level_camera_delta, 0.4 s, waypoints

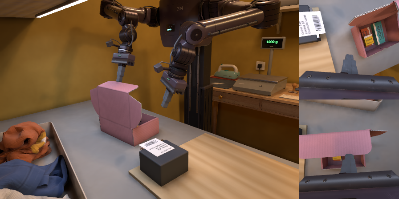R -149 184 950, -24 94 -25, -73 0 68, 0. L 50 256 775, -33 93 14, -36 -26 90, 0. Base. Camera 442, -1 29 96, 100 4 0

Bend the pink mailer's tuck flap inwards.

R493552494500500500501 L500499501500500500500 B500500500
